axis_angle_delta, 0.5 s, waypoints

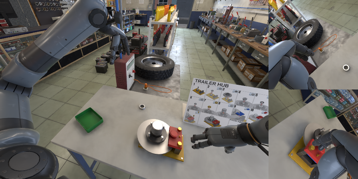R 454 -149 1039, 22 -3 -98, -16 98 -7, 96, tips 17 -13 122, 29 106 123, 6 107 125, -13 40 67. L 529 297 1316, 0 0 -100, -100 0 0, 96, tips 17 13 122, 29 -106 123, 6 -107 125, -18 -107 121. Head 25 37. Camera 128 37 1496, 72 34 -61, 43 -90 0

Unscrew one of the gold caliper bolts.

right position: -1.5 0.3 -1.6; rotation: 0.17 0.57 -0.80 20.7; thumb: 0.0 0.0 0.0; ring: 0.0 0.0 0.0
left position: 0.0 0.1 0.0
